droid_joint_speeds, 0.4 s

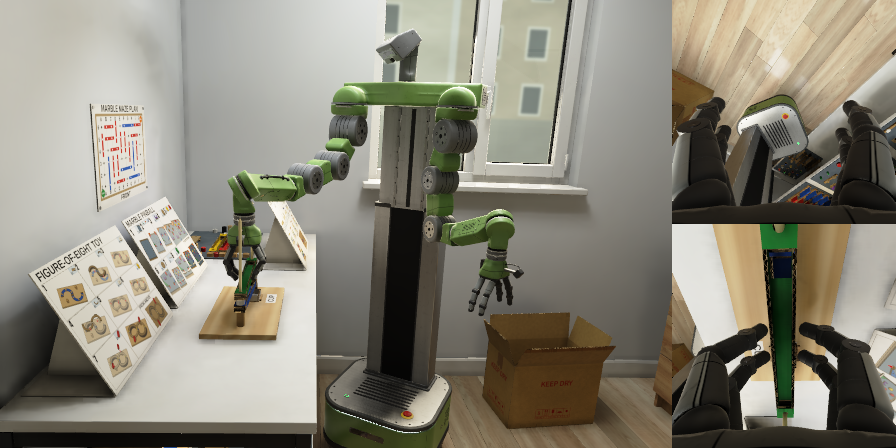R joints 2 45 23 30 43 -125 101, 666 -222 891, -4 -2 -100, 50 -86 -1, 34, tips 18 -25 146, 18 25 146, -18 25 146, -18 -25 146. L joints 51 -22 18 115 122 145 -133, 247 397 789, 0 0 -100, 91 -41 0, 126, tips 18 74 147, 18 -74 147, -18 -74 147, -18 74 147. Torso joints 702. Base. Camera 1747 618 1350, -87 -44 -22, -46 89 4

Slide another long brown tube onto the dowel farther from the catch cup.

[0.17, -0.43, 0.56, 0.35, 0.38, -0.33, 0.30, 0.71, 0.000, -0.003, 0.001, 0.000, 0.004, 0.001, 0.000, 0.007, 0.001, 0.000, -0.004, 0.001, 0.00, 0.00, 0.00, 0.00, 0.00, 0.00, 0.00, 0.00, 0.000, 0.000, 0.000, 0.000, 0.000, 0.000, 0.000, 0.000, 0.000, 0.000, 0.000, 0.000, 0.000, 0.000, 0.000, 0.000]
